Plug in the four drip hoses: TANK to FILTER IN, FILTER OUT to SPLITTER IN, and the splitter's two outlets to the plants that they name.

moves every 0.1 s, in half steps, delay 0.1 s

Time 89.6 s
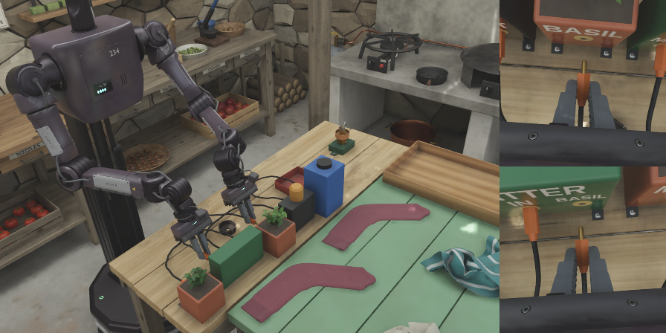C533 R444738504527593474431500427012e345687553 L479737540527593474431500428013e438680638

hold
hold
R504500491
R509502482
R514500482
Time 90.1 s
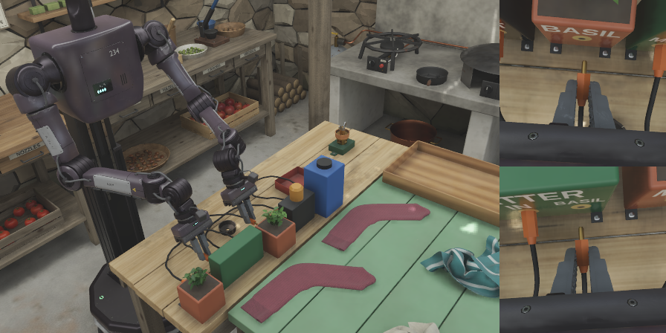C533 R445738502527593474431500427012e346687552 L479737540527592474431500428013e438680638

R513500484
R513498484499502497500
R511498487
R513496488
R515496484
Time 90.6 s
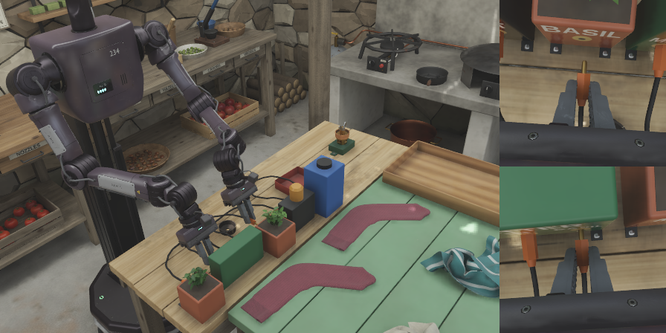C533 R449739498527593474431500428012e351685550 L479737540527592474431500428013e438680638

R521494478
R525492475497500497500
R529492471 L501500498
R533490466
hold
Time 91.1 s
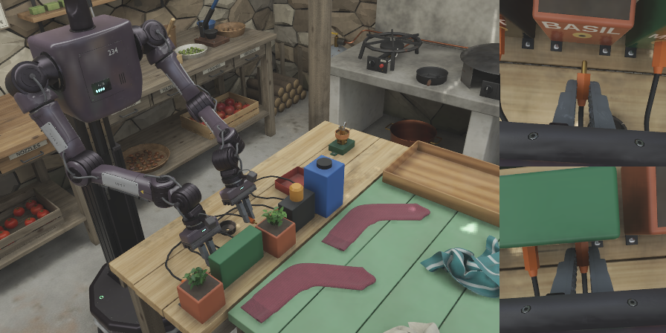C533 R451738496525594476431500428013e356682548 L478736540528592473431500428013e438680638

R526490472
R518492481
R509494488
R501496498494500493500
R494496504
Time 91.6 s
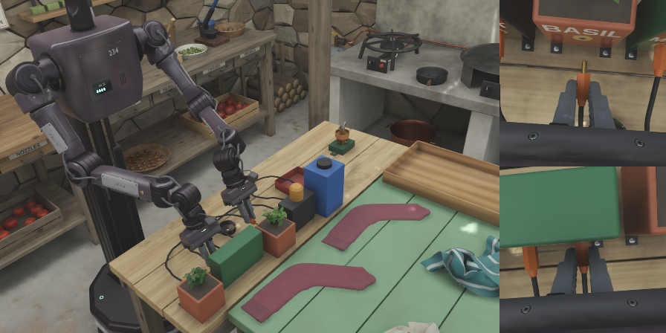C533 R451739496526593475431500428012e355682548 L479737540527593474431500428013e438680637

R494496504
R494496504499500497500 L496496505500500500500
hold
hold
R497496503500500500517 L505500498
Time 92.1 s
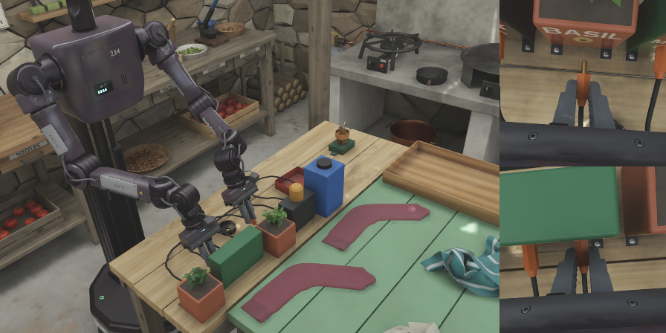C533 R451739496527593474431500427012e353684549 L479737540527593474431500428013e438680638

R497496501 L513504494
L514504491
L513500488
L514498486
L514498486
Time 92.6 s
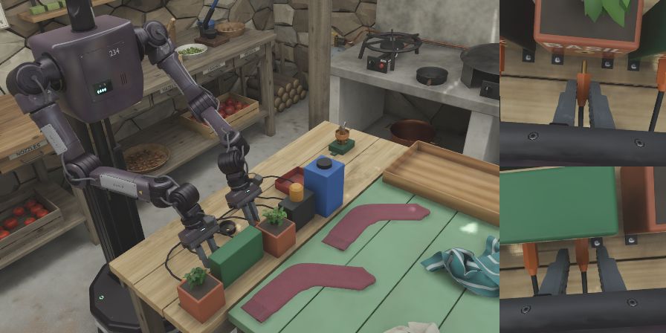C533 R450738496527593474431500427029e353684549 L482738537527593474431500428013e440679635

L514498486
R497496501 L514498486
R494486504 L518494481499500497500
R491474507 L522492476497500497500
R484462513500504500500 L525490474
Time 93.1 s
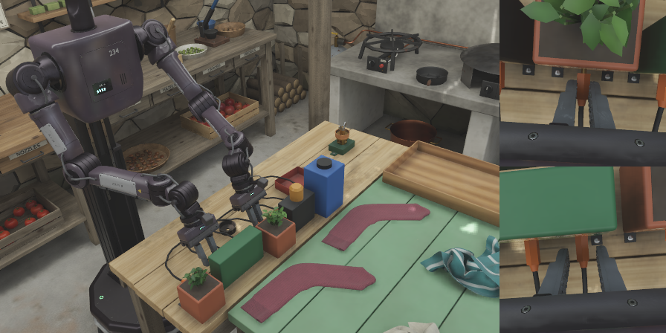C533 R449736497527593474431500427029e353684549 L486738535527593476431501428013e441676630

R476454516500508500500 L529490471493498495500
R467452517500516500500 L526490472
R459456516500524500500 L522490476
R457464517502528501500 L513492484
R455468517502530501500 L505494493493500497500
